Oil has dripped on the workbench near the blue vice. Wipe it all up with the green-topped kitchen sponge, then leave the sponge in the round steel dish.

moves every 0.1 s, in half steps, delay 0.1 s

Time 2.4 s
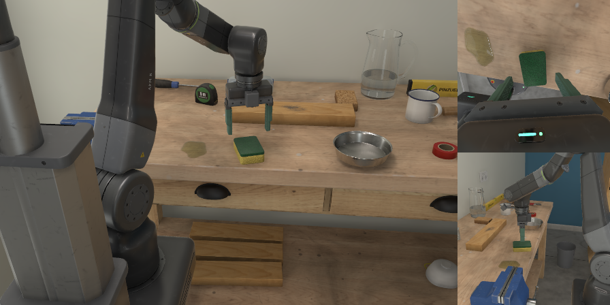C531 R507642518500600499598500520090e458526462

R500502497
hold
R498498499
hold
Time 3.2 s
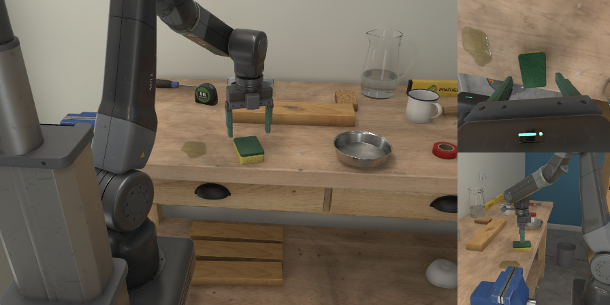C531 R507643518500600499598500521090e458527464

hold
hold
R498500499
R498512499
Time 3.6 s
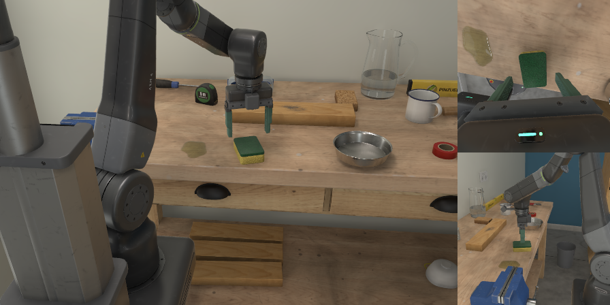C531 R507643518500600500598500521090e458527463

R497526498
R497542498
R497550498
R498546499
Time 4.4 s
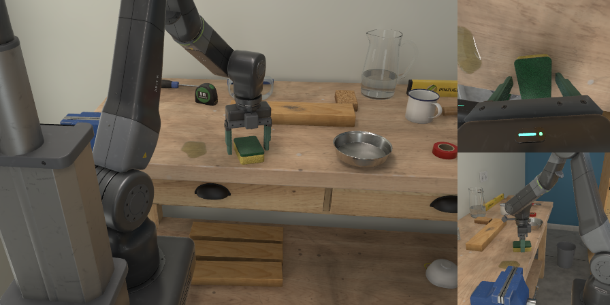C531 R506656517500600500598500521090e462530471

R498500499
hold
hold
hold
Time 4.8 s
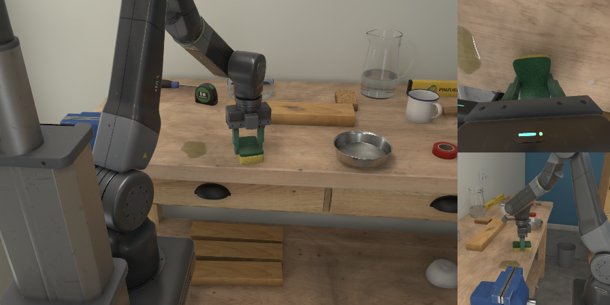C531 R506656517500600500598500521052e462531471

hold
R490486500
R479474502
R455464508
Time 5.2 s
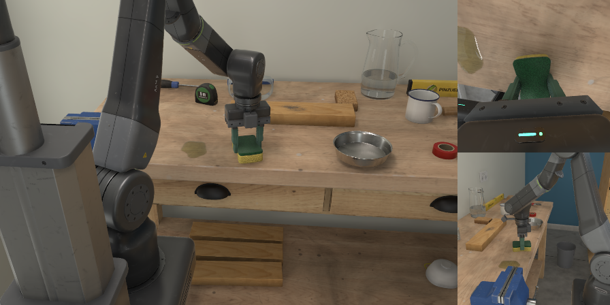C531 R505654518500600500598500521052e462530470

R434464514
R416478519
R410500520
R418522518
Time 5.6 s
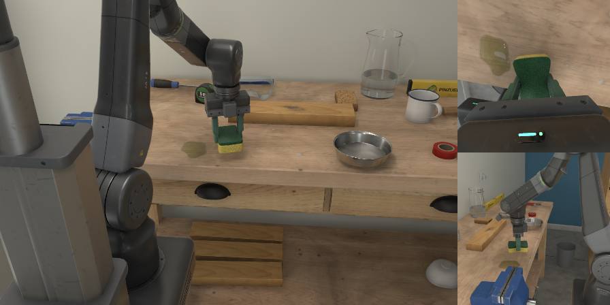C531 R488649521500600500598500521052e452527466

R434534514
R455534508
R475526504
R489514502
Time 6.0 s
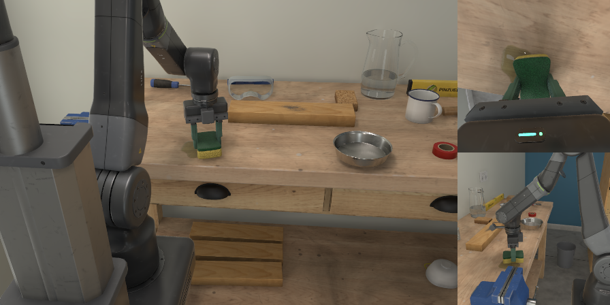C531 R478656524500600500598500521052e449528470

hold
hold
R494502523
R486502547
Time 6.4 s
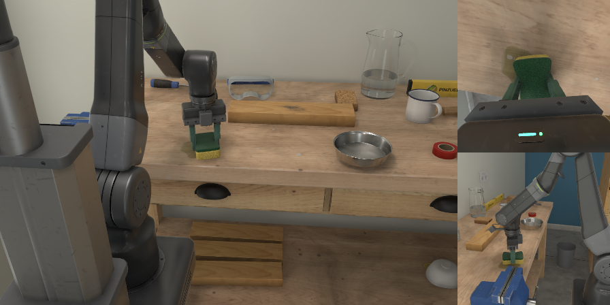C531 R477657526500600500598500521052e448529472

R473500559
R459500557
R449500537
R446500511
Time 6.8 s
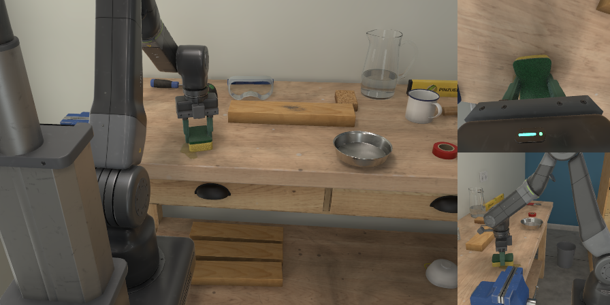C531 R469657536500600499598500521052e445531477

R457500474
R472500446
R493500427
R511500422
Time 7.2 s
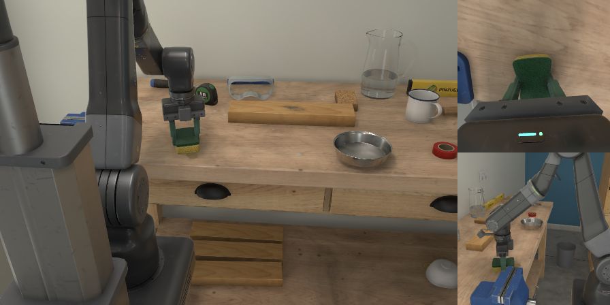C531 R463657528500600500598500521052e442528471

R531500429
R543500442
R551502470
R553502501
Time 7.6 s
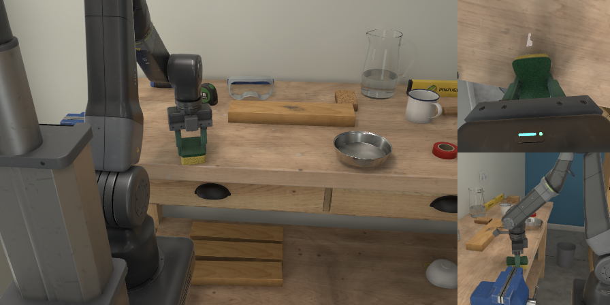C531 R470656516500600500598500521052e444526465

R539502535
R522500559
R500500573
R483500576
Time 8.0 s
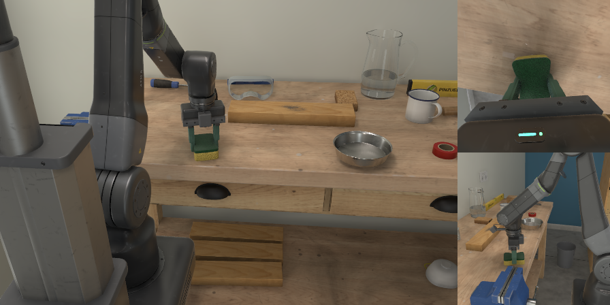C531 R477656524500600500598500521052e448528470

R463500567
R451502551
R444500519
R448500487
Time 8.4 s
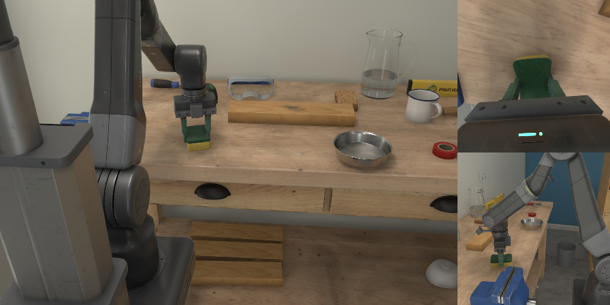C531 R468657536500600499598500521052e445531477

R464500455
R483500434
R504500425
R523500426
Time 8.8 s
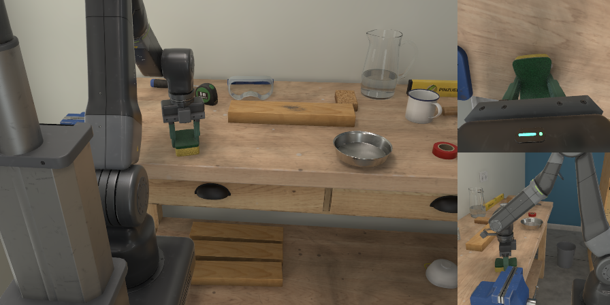C531 R464657525500600500598500521052e443527469

R538500439
R550502457
R549502486
R540500509
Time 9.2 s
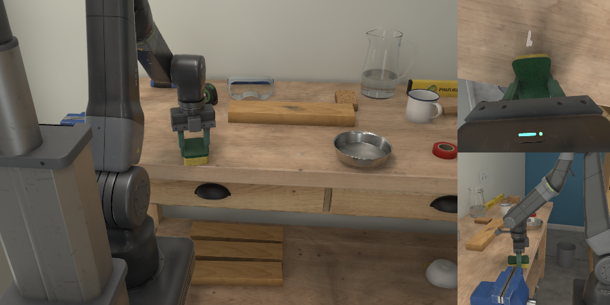C531 R473657516499600500598500521052e446526465

R522500513
hold
R502500501
hold
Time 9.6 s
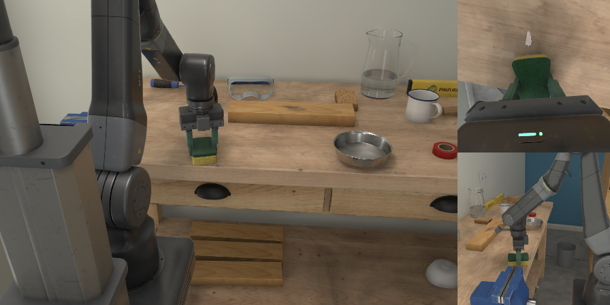C531 R476656517500600500598500521052e448526466

R503498500
R516486499
R533470499
R561460497
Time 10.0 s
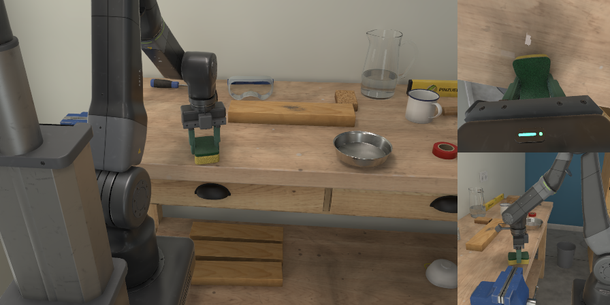C531 R480654517500600500598500521052e449526464

R588458494
R603464492
R608470493
R609474492
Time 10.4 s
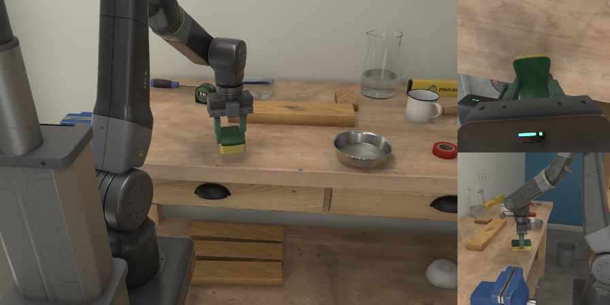C531 R500646516499600500598501521052e456526463

R609478492
R609480492
R609480492
R609482492
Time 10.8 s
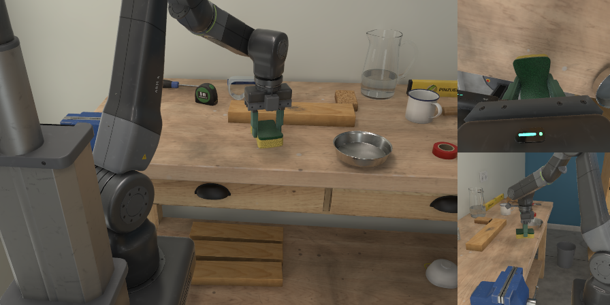C531 R524641515499600500598501521052e467530465

R609486492
R609490492
R611492493
R611496493
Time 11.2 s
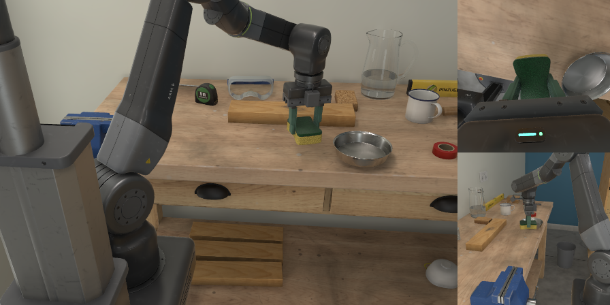C531 R548639513499600500598501521052e480536469

R609502492
R606506492
R603510492
R582514495
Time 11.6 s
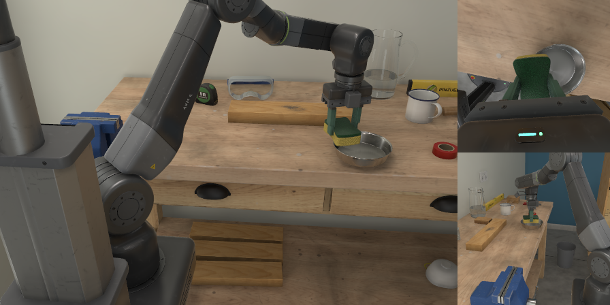C531 R572640512499600500598501521052e496547473

R555514495
R525506496
R507500497
hold
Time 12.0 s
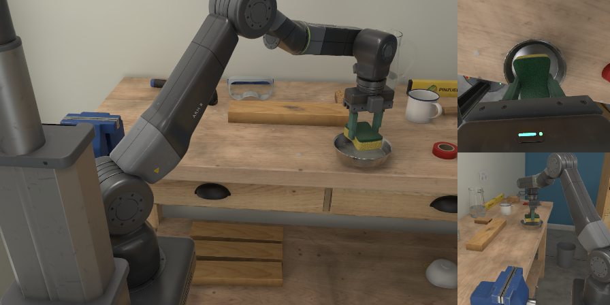C531 R580643511500600500598500521052e501552474

hold
R496516499
R496534499
R497544500
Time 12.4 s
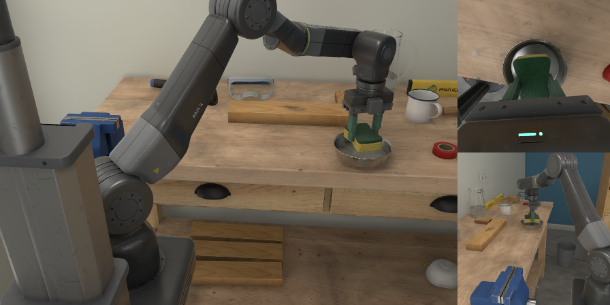C531 R580646511500600500598500521052e502553475

R498540499500500500526
R498526499
R497508498
R497500498
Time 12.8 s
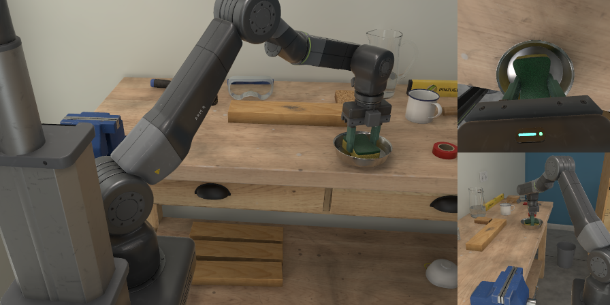C531 R580652512500600500598500521056e504555476

hold
hold
hold
hold
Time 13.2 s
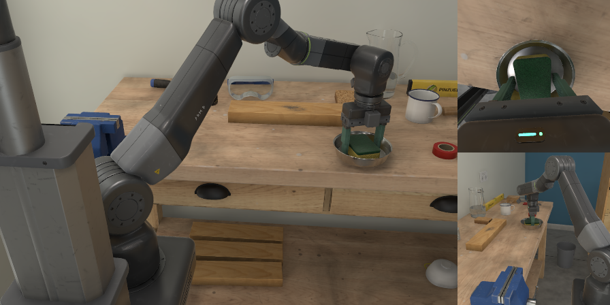C531 R580653512500600500598500521078e504555476

hold
R498478499
R498456499
R498426499
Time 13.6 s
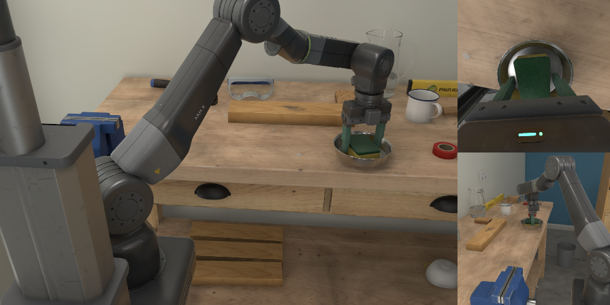C531 R580648512500600500598500521078e503553475

R498408499
R497418498
R497442498
R498472499
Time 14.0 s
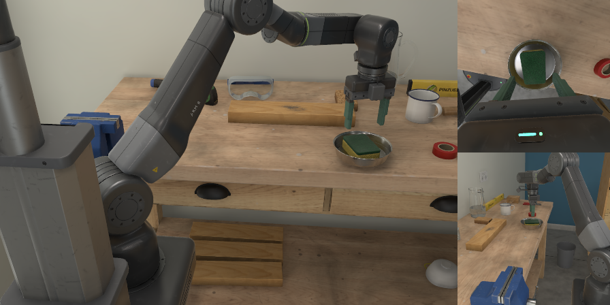C531 R580632512500600500598500521078e499549473

hold
hold
hold
hold
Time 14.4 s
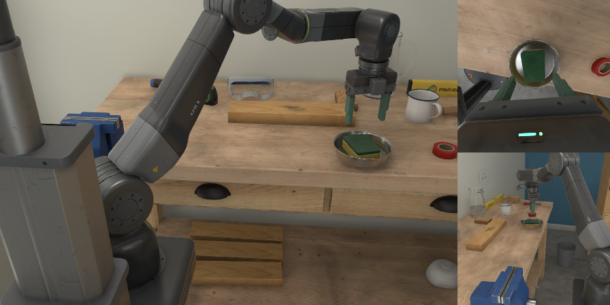C531 R580631512500600500598500521078e499549473

hold
hold
hold
hold
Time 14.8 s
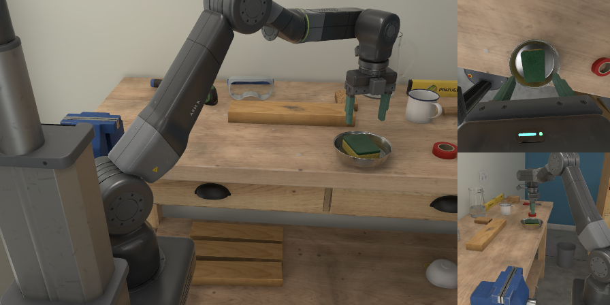C531 R580631512500600500598500521078e499549473

hold
hold
hold
hold
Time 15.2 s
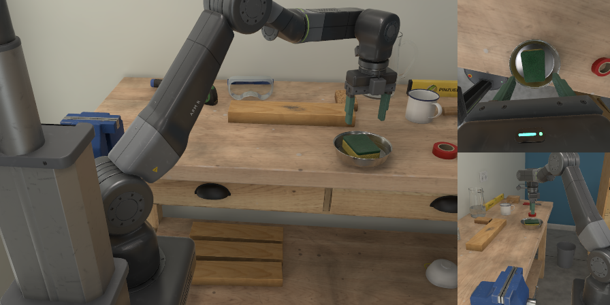C531 R580631512500600500598500521078e499549473

hold
hold
hold
hold
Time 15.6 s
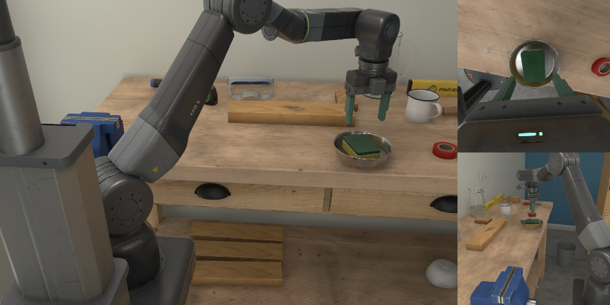C531 R580631512500600500598500521078e499549473

done
